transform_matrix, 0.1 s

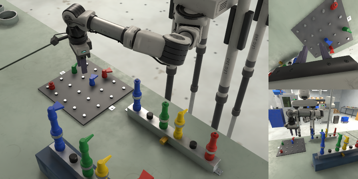R 675 -189 172, 0 2 -100, -36 -93 -2, 41. Base. Camera 1262 645 966, -54 -51 -67, -69 73 0
matrix: 0.932 -0.362 -0.002 0.675 -0.361 -0.932 0.020 -0.189 -0.009 -0.018 -1.000 0.172; gripper: 0.041
base: 0.000 0.000 0.000

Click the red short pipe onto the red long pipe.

matrix: 0.926 -0.378 0.003 0.692 -0.378 -0.926 0.011 -0.236 -0.001 -0.012 -1.000 0.157
